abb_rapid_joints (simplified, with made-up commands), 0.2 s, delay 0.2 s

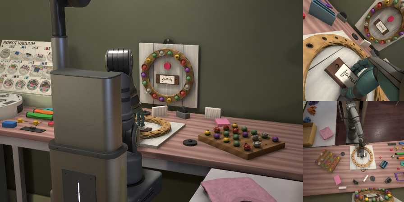R joints -14 -9 10 136 -35 22 53, 405 122 808, 0 0 -100, 100 1 0, 47, tips 13 9 105, 20 68 105, 5 68 105. Torso joints 372. Base. Camera -1166 -683 1381, 88 41 -25, 42 -91 0
MoveAbsJ [-14.0,-8.8,9.9,135.8,-35.5,22.1,53.3], v10, fine, tool0;
g_MoveTo 46.9;
Set_thumb [12.8,8.9,104.6];
Set_index [20.2,68.4,105.4];
Set_middle [5.2,68.3,105.1];
Set_torso [371.6];
Set_base [0.0,0.0,0.0];

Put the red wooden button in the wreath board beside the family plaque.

MoveAbsJ [-20.5,-13.6,6.0,129.1,-21.9,31.2,36.7], v200, fine, tool0;
g_MoveTo 56.6;
Set_thumb [12.7,4.1,104.7];
Set_index [20.2,73.7,105.4];
Set_middle [5.2,73.6,105.1];
Set_base [-0.2,0.0,0.0];
